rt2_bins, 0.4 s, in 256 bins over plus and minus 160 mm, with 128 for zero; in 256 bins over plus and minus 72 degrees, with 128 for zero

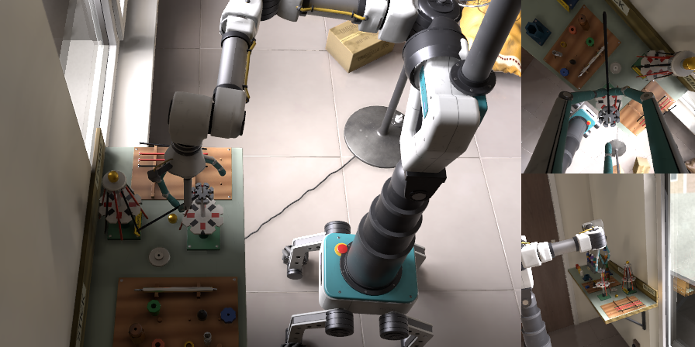R 554 163 247, 9 10 -99, 30 -95 -7, 81, tips 0 -8 200, 7 3 200, -108 63 186. Base. Camera 421 857 1493, -3 -53 -84, -100 -5 6

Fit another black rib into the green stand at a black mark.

0 129 129 107 128 128 128 159 128 128 128 128 128 128 128 128 128 128 128 128
